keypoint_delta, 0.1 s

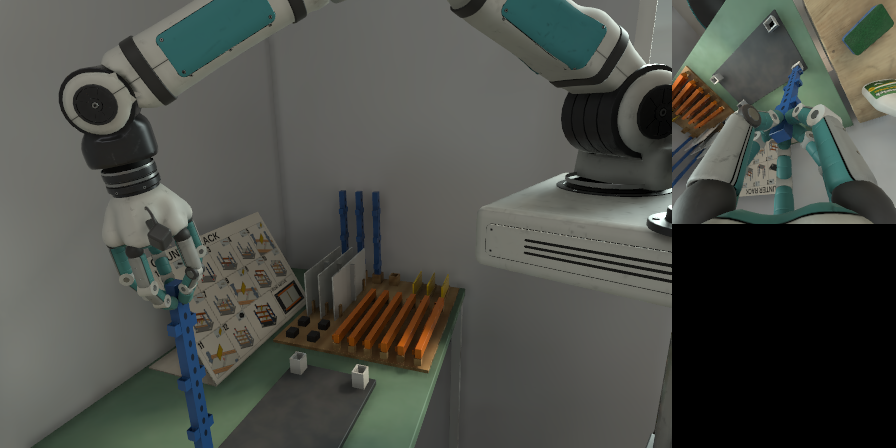R -227 227 523, 10 98 17, -92 3 39, 12, tips 0 -15 146, 15 -5 146, 8 11 145, -7 11 146, -15 -5 146. Base. Camera 1368, -1 26 96, 100 5 0

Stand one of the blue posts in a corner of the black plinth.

R501505501489501503509500494t500520487i474507482m501481491r500479489l527506481
